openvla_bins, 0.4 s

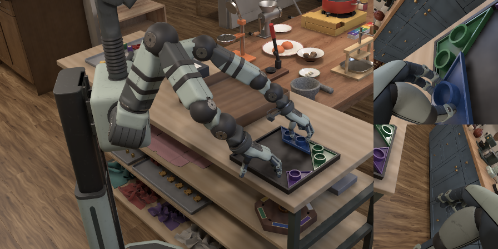R 204 134 1327, 8 84 53, 99 -12 3, 81, tips 13 -10 103, 18 89 104, 3 90 105, -11 90 102. L 415 50 1732, 11 84 53, -95 -8 31, 31, tips 15 -21 105, 22 -66 106, 2 -63 105, -9 -34 55. Base. Camera 1039, -9 -84 -53

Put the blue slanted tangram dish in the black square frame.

128 128 128 128 128 128 255 128 128 128 128 128 128 128 128 128 128 128 128 131 131 133 128 128 128 51 128 128 128 128 128 128 128 128 128 128 128 128 128 128 128
